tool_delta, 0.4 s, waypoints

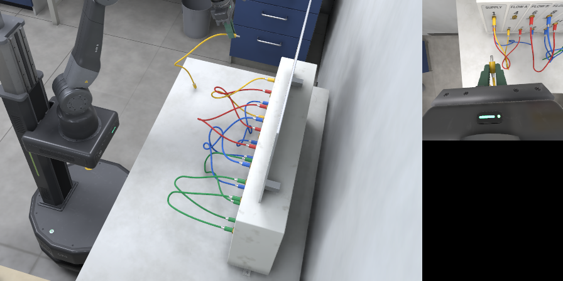R 138 1015 1386, 35 93 -7, -19 0 -98, 12. Base. Camera 2190, 5 76 65, 100 -6 0

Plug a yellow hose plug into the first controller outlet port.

R542585634497501508488 B500500500
